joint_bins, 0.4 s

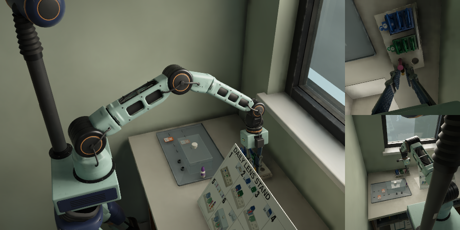R joints -10 65 -14 63 1 54 91, 669 -26 51, 0 -20 -98, 100 3 -1, 18. Torso joints 385. Base. Camera 63 -978 1110, 22 79 -58, 96 -29 -4

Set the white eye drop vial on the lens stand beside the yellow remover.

125 112 126 138 127 134 127 33 128 128 128 128
